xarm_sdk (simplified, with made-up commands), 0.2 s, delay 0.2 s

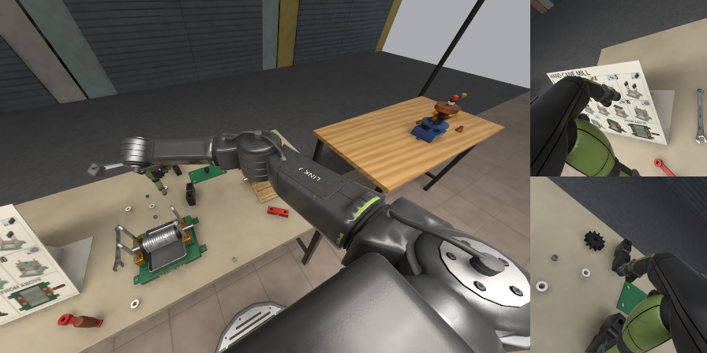R 629 92 954, 1 0 -100, 100 0 1, 96, tips 15 -11 123, 24 105 125, 7 105 126, -10 40 66, -21 39 60. L 412 337 1153, 0 0 -100, -83 -56 -1, 96, tips 15 10 123, 24 -103 125, 6 -104 125, -10 -40 66, -21 -40 59. Base. Head -28 47. Camera 93 -34 1419, 60 -32 -73, -47 -88 0
right.set_servo_cartesian([628.9, 91.7, 954.3, 179.3, 0.1, 89.8])
right.set_gripper_position(850)
right.move_thumb(14.9, -11.5, 123.2)
right.move_index(24.2, 105.0, 124.5)
right.move_middle(6.8, 105.4, 125.8)
right.move_ring(-10.2, 40.1, 65.8)
right.move_little(-21.3, 38.9, 59.6)
left.set_servo_cartesian([412.1, 337.3, 1152.7, -179.7, 0.0, -55.9])
left.set_gripper_position(850)
left.move_thumb(15.0, 10.4, 123.2)
left.move_index(23.9, -103.2, 125.2)
left.move_middle(6.0, -104.3, 125.4)
left.move_ring(-9.8, -40.0, 65.6)
left.move_little(-21.1, -39.5, 59.2)
base.move(0.0, 0.0, 0.0)
head.move(-28.0, 47.0)

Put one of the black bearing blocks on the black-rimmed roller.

right.set_servo_cartesian([622.3, 34.5, 912.6, 179.4, -9.8, 81.6])
right.move_thumb(15.0, -11.0, 123.5)
right.move_index(24.1, 104.6, 124.8)
right.move_middle(6.8, 105.0, 125.3)
right.move_ring(-10.3, 40.0, 65.6)
right.move_little(-21.0, 38.8, 59.7)
left.set_servo_cartesian([413.6, 336.2, 1152.6, -179.7, 0.1, -55.9])
left.move_index(23.1, -104.3, 124.4)
left.move_middle(5.9, -105.1, 125.2)
left.move_ring(-9.9, -40.2, 65.4)
left.move_little(-20.8, -39.5, 59.2)
